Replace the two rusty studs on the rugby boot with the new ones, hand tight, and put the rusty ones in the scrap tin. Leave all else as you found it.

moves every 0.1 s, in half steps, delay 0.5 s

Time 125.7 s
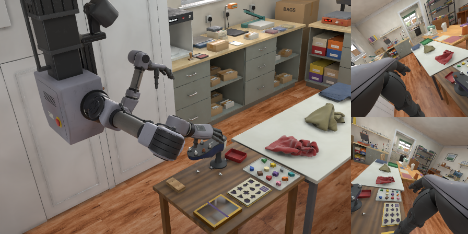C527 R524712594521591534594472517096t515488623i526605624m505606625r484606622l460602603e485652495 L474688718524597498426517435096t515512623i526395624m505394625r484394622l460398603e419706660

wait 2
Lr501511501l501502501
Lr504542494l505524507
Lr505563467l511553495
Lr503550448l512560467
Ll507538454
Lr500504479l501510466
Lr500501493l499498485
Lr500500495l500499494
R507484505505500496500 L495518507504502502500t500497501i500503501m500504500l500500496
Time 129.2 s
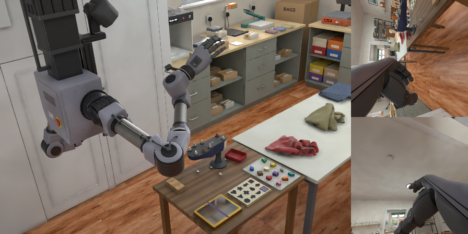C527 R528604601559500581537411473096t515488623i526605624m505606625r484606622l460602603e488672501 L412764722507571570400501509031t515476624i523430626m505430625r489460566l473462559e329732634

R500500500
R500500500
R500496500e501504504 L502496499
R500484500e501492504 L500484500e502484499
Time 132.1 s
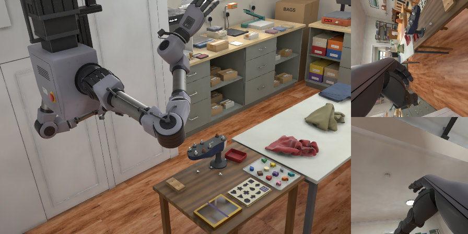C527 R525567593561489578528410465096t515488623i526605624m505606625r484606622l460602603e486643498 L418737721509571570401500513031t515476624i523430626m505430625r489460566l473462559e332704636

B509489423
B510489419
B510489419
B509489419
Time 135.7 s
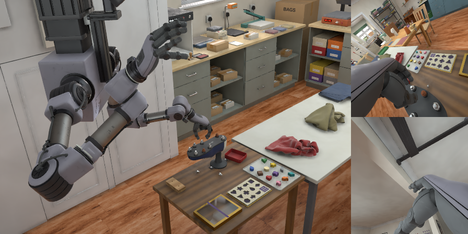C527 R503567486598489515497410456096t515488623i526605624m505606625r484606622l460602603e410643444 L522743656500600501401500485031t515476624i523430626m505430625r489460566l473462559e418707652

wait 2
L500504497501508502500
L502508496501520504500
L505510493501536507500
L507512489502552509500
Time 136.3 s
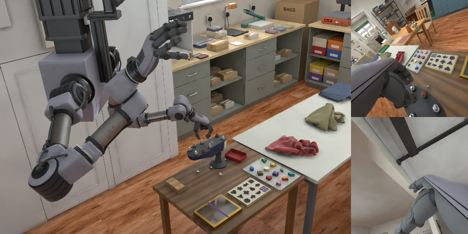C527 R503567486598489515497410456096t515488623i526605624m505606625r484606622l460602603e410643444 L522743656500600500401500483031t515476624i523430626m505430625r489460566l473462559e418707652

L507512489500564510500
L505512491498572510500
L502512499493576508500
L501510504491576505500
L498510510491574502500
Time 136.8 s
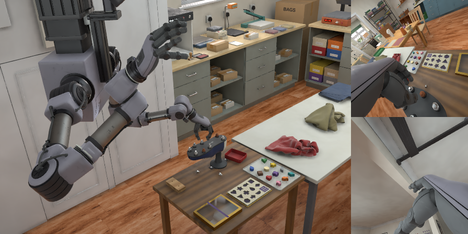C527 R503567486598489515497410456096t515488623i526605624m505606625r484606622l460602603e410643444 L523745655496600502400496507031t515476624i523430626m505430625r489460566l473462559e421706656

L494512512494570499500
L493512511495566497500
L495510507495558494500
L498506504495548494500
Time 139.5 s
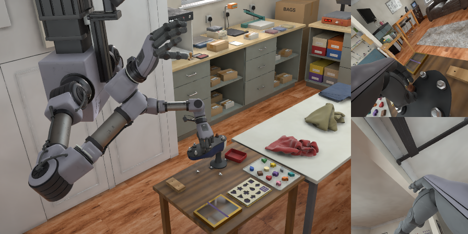C527 R503567486598489515497410456096t515488623i526605624m505606625r484606622l460602603e410643444 L522762656501600495475505597026t515473624i522433625m505433626r489460566l473462560e441697672

Lt500495500i500504500m500505500
Lt500495500i500504500m500504500
Li500504500m500505500
Lt500501500i500504500m500499500
Li500505500
Lt501488497i500504499m500506498r500500499l500500499
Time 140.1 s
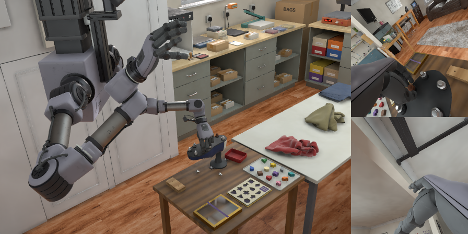C527 R503567486598489515497410456096t515488623i526605624m505606625r484606622l460602603e410643444 L522762656501600495475505597015t515468625i522437625m505438625r489460566l473462560e441697672

Lt503470488i499512495m500515494r500500497l500500497
L501502502500496500500t504463482i499516492m500518491
L504500502500480500500t504465483i499516493r500500497l500500497
L507500502500462500500t504464482i499517493m500519490r500500497l500500498
L508500504502452499500t506460478i498519491m500522488r500500497l500500498
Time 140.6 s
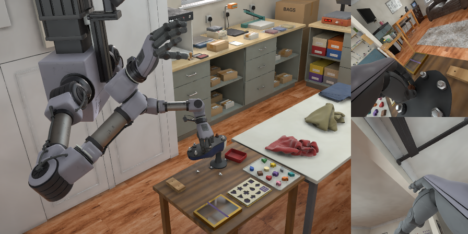C527 R503567486598489515497410456096t515488623i526605624m505606625r484606622l460602603e410643444 L522762656501600495475505597013t515468625i522441626m505439625r489460566l473462560e441697672

L512500506502450499500t508457474i498521490m500525486r500500497l500500498
L511500507502448499500t509455472i498522489m500526485r500499497l500500498
L512500508502446499500t511455472l500499498
L512500508503442497500r500499497l500499498
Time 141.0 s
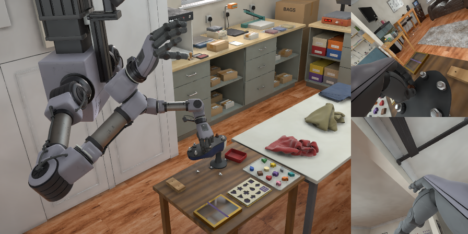C527 R502567486598489515497410456096t515488623i526605624m505606625r484606622l460602603e410643444 L522762656501600495463505593008t514464624i521442625m505440626r489460562l473462556e437698673

L512498511503440497500
L510500510503438497500t512455472m500525486r500499498l500499498
L509500508503436497500
L506500508503430497500
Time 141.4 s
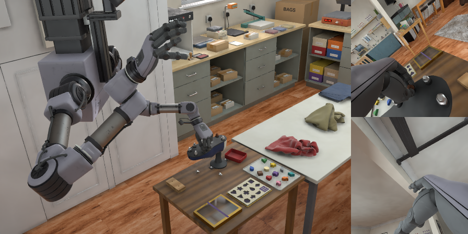C527 R502567486598489515497410456096t515488623i526605624m505606625r484606622l460602603e410643444 L522762656502600495436505577007t510464624i521443624m505440626r488459559l473462554e428700672

L506500508504424499500
L506500508503416500500
L506500508503418500500
L505500509504446499500
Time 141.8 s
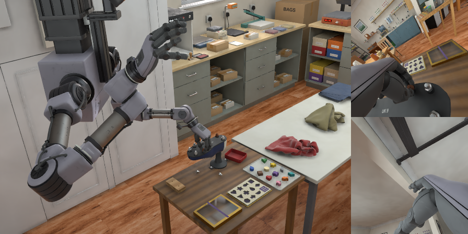C527 R502567486598489515497410456096t515488623i526605624m505606625r484606622l460602603e410643444 L522762655504600497408505539007t509464624i521443624m505439626r488458556l472461551e419704664

hold
L503500510
hold
Lt510464482i499515493m500520490r500499500l500499500
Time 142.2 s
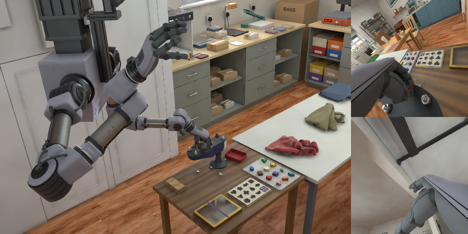C527 R502567486598489515497410456096t515488623i526605624m505606625r484606622l460602603e410643444 L522762655505600499401505491007t509464624i521443624m505440626r488458556l472461551e415708648

L503500510500502503500t503487496i500505498m500507497r500499500
L503500510499504506500t500501500i500499500m500499500r500501500l500501500
L503500507499504508500r500501500l500501500
L502500506501504507500t499499499i500499500
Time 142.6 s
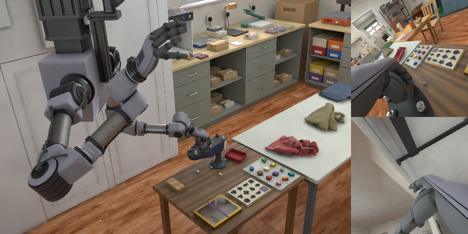C527 R502567486598489515497410456096t515488623i526605624m505606625r484606622l460602603e410643444 L522762655505600501403505475007t509464624i521444624m505440626r488458556l472461551e415708645

L501500504501506504500t500499499m500498500
L500500503500510503500t500500499i500498500m500497500
L500500503498536501500t502506500i501493500m500494500r500501503l500501502
L500500503500566500500t505507500i501490500r500501505l500501505
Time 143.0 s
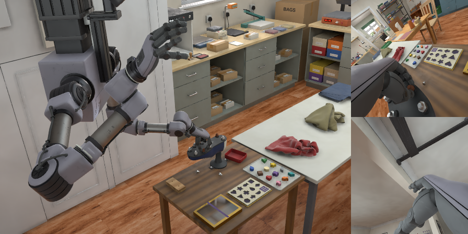C527 R503567486598489515497410456096t515488623i526605624m505606625r484606622l460602603e410643444 L523762655501600500403501477012t509468624i522441624m505439626r488458556l472461551e417708646

L498500501500594500500t505506501i501493501m500498500r500500506l500501506
L497500500498610501500t504501501i500498501r500501506l500501505
L500498500498616501500i500502500r500501505l500500503
L501496502497618500500l500500502
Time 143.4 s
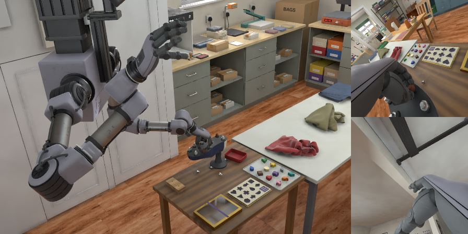C527 R503567486598489515497410456096t515488623i526605624m505606625r484606622l460602603e410643444 L523762656500600500400500495020t510470624i522436625m505434626r488459558l473462552e418708649

L501496502497620500500
L501496502497620500500i500501500r500500501
L501496502498616501500
L502498499498616501500
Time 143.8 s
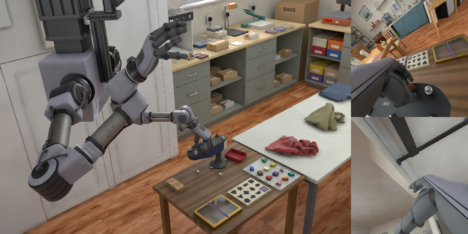C527 R503567486598489515497410456096t515488623i526605624m505606625r484606622l460602603e410643444 L522763656499600502425498566025t515473625i522433625m505433626r489460565l473462558e424703666

L502498499500618503500
L502498499500618503500
L500496497500620503500
L500496497501618504500
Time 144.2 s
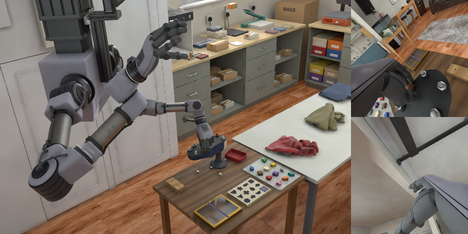C527 R503567486598489515497410456096t515488623i526605624m505606625r484606622l460602603e410643444 L522762657501600501500499600024t515473625i522434625m505433626r489460566l473462559e445697668

L500498497503606503500
L500498497501590502500
L499498498501554502500
L500498500503522500500
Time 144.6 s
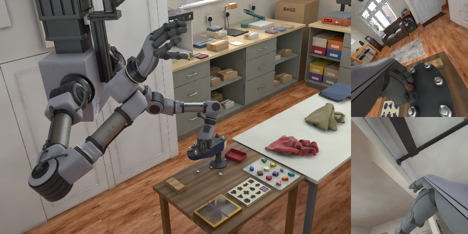C527 R503567486598489515497410456096t515488623i526605624m505606625r484606622l460602603e410643444 L522762657501600499574500567024t515473625i522434625m505433626r489460566l473462559e468689654

hold
hold
Lt500497500m500503500
Lt500494500i500504501m500506500
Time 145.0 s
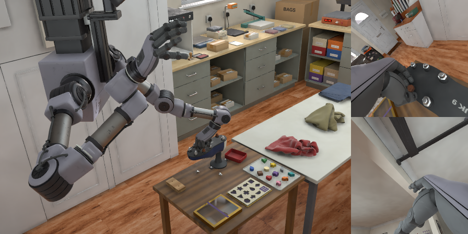C527 R503567486598489515497410456096t515488623i526605624m505606625r484606622l460602603e410643444 L522762656500600499598500521024t515473625i522434625m505434626r489460566l473462559e477683643

Li500504500
Lt500494500i500505500m500506500
Lt500494500i499506500m500506500
Lt500499499m500501499
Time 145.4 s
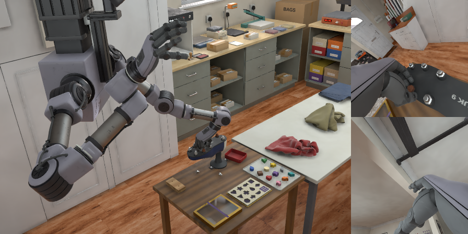C527 R503567486598489515497410456096t515488623i526605624m505606625r484606622l460602603e410643444 L522762657500600500598500520023t515472625i522434625m505434626r489460566l473462559e477683642

Li499506500
Lt500495499i500502499m500504498
Lt501485496i500505498m500509497r500500499l500500499
Lt502477493i499508496m500512496r500500497l500500497
